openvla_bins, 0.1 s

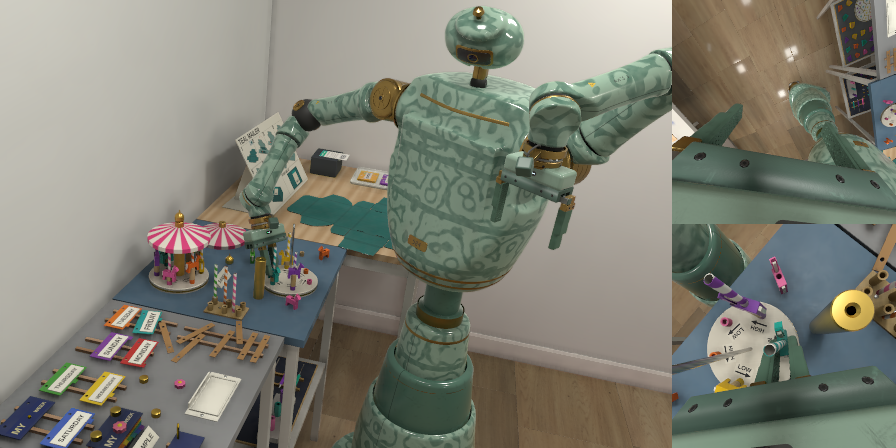R -177 128 1803, 20 98 9, -74 21 -64, 13. L 328 7 1129, -11 90 42, -65 -38 66, 110. Base. Camera 948, 11 -90 -42

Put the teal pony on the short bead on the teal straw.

128 128 128 128 128 128 20 128 128 128 128 128 128 255 128 128 128
